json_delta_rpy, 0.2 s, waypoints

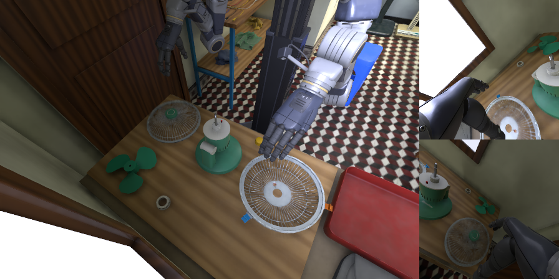R 332 -271 251, 0 0 -100, 100 0 0, 96, tips 15 -12 123, 24 105 124, 6 106 125, -10 40 66, -21 39 60. L 468 194 260, 13 -2 -99, -98 17 -13, 96, tips 15 12 123, 21 -106 124, 4 -106 125, -13 -107 122, -28 -104 102. Base. Camera 788 240 686, -44 -38 -82, -56 82 -8

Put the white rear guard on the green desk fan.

{"right": {"position": {"x": -0.8, "y": 0.6, "z": -22.8}, "rotation": {"roll": -0.1, "pitch": -0.1, "yaw": 0.0}, "thumb": {"thumb_x": -0.1, "thumb_y": 0.3, "thumb_z": 0.1}, "index": {"index_x": 0.1, "index_y": 0.1, "index_z": 0.0}, "middle": {"middle_x": -0.6, "middle_y": 0.0, "middle_z": 0.0}, "ring": {"ring_x": -0.1, "ring_y": 0.1, "ring_z": -0.1}, "little": {"little_x": 0.2, "little_y": -0.4, "little_z": 1.2}}, "left": {"position": {"x": -0.4, "y": 0.7, "z": -23.0}, "rotation": {"roll": 0.2, "pitch": 0.6, "yaw": 0.6}}, "base": {"forward": -0.5, "left": -0.1, "turn_left": 0.0}}
